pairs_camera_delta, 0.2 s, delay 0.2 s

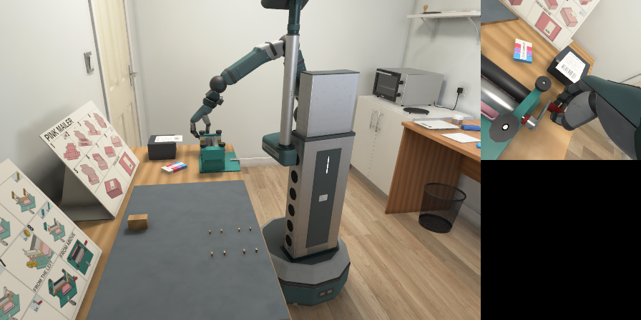R -168 -108 1400, 18 93 33, -98 21 -6, 11, tips 16 35 123, 24 61 125, 7 61 124. Base. Camera 527, 1 -92 -39

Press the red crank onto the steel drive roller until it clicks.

position x=+1 y=+4 z=-10 rotation rx=+0.0 ry=-1.2 rz=-0.6 grip=-11 thumb thumb_x=+3 thumb_y=+30 thumb_z=-14 index index_x=-3 index_y=-16 index_z=-5 middle middle_x=-2 middle_y=-17 middle_z=-8 | base forward=+0 left=+0 turn_left=+0.0
